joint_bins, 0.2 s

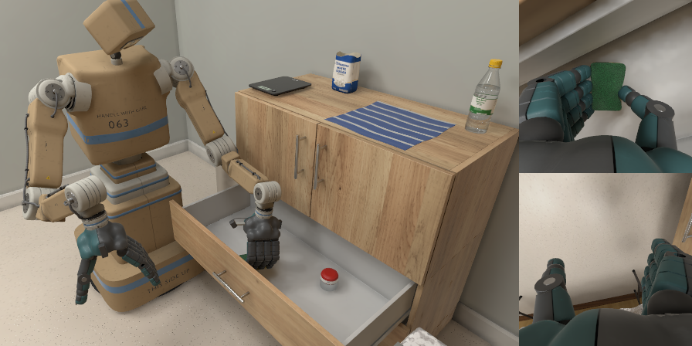R joints 43 28 95 30 -110 -59, 645 -302 258, 20 3 -98, 25 96 8, 156, tips 0 -96 181, 43 93 184, 14 93 184, -14 93 184, -43 93 184. L joints 50 11 57 22 -92 -15, 652 173 78, -3 -18 -98, -92 39 -4, 48, tips 0 38 179, 43 -36 183, 14 -36 183, -14 -36 183, -43 -36 183. Torso joints 194. Camera 1461 -492 1013, -67 56 -49, 65 76 0

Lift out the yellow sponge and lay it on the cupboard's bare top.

128 128 128 128 128 128 255 128 128 128 128 128 128 128 128 128 128 128 128 128 128 128 128 130 143 130 114 133 53 128 128 128 128 129 128 128 129 128 128 129 128 128 129 128 128
